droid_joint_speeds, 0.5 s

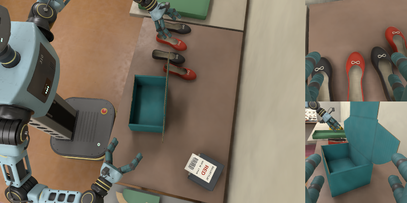R joints -12 42 18 111 122 -65 16, 455 -244 199, 45 89 -9, 89 -44 6, 99, tips 19 -57 131, 19 58 132, -19 58 132, -19 -58 132. L joints 53 77 -56 98 83 -44 88, 591 376 148, 66 -24 -71, -34 -94 0, 99, tips 19 57 131, 19 -58 131, -19 -58 131, -19 58 132. Torso joints 647. Base. Camera 610 -378 1158, -7 33 -94, 100 9 -4

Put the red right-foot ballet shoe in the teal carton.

[1.28, 0.19, -0.88, -0.83, -0.14, -0.54, 0.07, 0.45, 0.000, 0.034, 0.000, 0.000, -0.030, 0.001, 0.000, -0.030, 0.001, 0.000, 0.029, 0.001, -0.12, -0.04, -0.05, -0.06, -0.05, 0.17, -0.02, 0.45, 0.000, -0.033, 0.000, 0.000, 0.031, 0.001, 0.000, 0.031, 0.001, 0.000, -0.031, 0.001, 0.000, 0.000, 0.000, 0.000]
